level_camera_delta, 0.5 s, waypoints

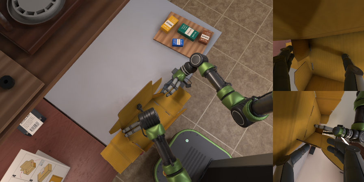R 150 1182 385, -67 12 -73, 24 -90 -37, 45, tips 0 -32 145, 12 30 146, -12 30 146. L 6 1192 208, -45 88 -13, 74 45 50, 126, tips 0 73 147, 12 -74 146, -12 -73 147. Base. Camera 1994, 0 95 31, 100 0 0

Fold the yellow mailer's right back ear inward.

R467501422506496480520t500488500i500508500m500508500 L501511499497498503500t500518491i500501501m500503501 B500500500
